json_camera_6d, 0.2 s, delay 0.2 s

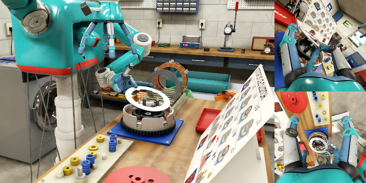R -80 -112 716, -3 96 28, -24 -28 93, 126, tips 0 -73 123, 72 0 123, 0 72 123, -72 0 123. L -8 -13 980, 63 22 -75, 2 -96 -27, 0, tips 0 5 122, 75 0 122, 0 -4 122, -75 0 122. Base. Camera 1242, 2 -96 -28
{"right": {"position": [-0.080, -0.112, 0.716], "rotation": [-0.971, 0.040, -0.234, -0.236, -0.278, 0.931], "gripper": 0.126, "thumb": [0.000, -0.073, 0.123], "index": [0.072, 0.000, 0.123], "middle": [0.000, 0.072, 0.123], "ring": [-0.072, 0.000, 0.123]}, "left": {"position": [-0.008, -0.013, 0.980], "rotation": [0.779, -0.154, 0.608, 0.020, -0.963, -0.269], "gripper": 0.000, "thumb": [0.000, 0.005, 0.122], "index": [0.075, 0.000, 0.122], "middle": [0.000, -0.004, 0.122], "ring": [-0.075, 0.000, 0.122]}, "base": [0.000, 0.000, 0.000]}

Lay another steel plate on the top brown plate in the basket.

{"right": {"position": [-0.080, -0.112, 0.716], "rotation": [-0.971, 0.040, -0.234, -0.236, -0.278, 0.931], "gripper": 0.126, "thumb": [0.000, -0.073, 0.123], "index": [0.072, 0.000, 0.123], "middle": [0.000, 0.072, 0.123], "ring": [-0.072, 0.000, 0.123]}, "left": {"position": [-0.008, 0.010, 0.982], "rotation": [0.768, -0.163, 0.620, 0.012, -0.963, -0.269], "gripper": 0.000, "thumb": [0.000, -0.020, 0.100], "index": [0.076, 0.000, 0.122], "middle": [0.000, 0.029, 0.091], "ring": [-0.075, 0.000, 0.122]}, "base": [0.000, 0.000, 0.000]}
